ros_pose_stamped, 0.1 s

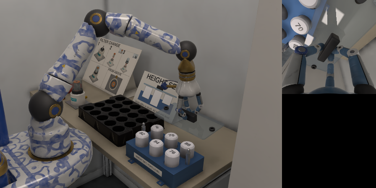R 508 -264 164, 11 -6 -99, 99 -4 11, 15, tips 0 -22 146, 7 10 141, -7 10 141. Base. Camera -319 -881 673, 63 68 -39, 74 -67 2
pose: {position: {x: 0.5077, y: -0.2641, z: 0.1642}, orientation: {x: 0.721, y: 0.690, z: 0.018, w: 0.062}}
gripper: {position: 0.0148}
thumb: {thumb_x: 0.0000, thumb_y: -0.0216, thumb_z: 0.1458}
index: {index_x: 0.0067, index_y: 0.0103, index_z: 0.1413}
middle: {middle_x: -0.0066, middle_y: 0.0104, middle_z: 0.1412}
base: {forward: 0.0000, left: 0.0000, turn_left: 0.000}

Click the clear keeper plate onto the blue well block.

pose: {position: {x: 0.4554, y: -0.2645, z: 0.1700}, orientation: {x: 0.722, y: 0.690, z: 0.014, w: 0.057}}
gripper: {position: 0.0001}
thumb: {thumb_x: 0.0000, thumb_y: 0.0024, thumb_z: 0.1328}
index: {index_x: -0.0072, index_y: -0.0046, index_z: 0.1293}
middle: {middle_x: 0.0063, middle_y: -0.0046, middle_z: 0.1294}
base: {forward: 0.0000, left: 0.0001, turn_left: 0.000}
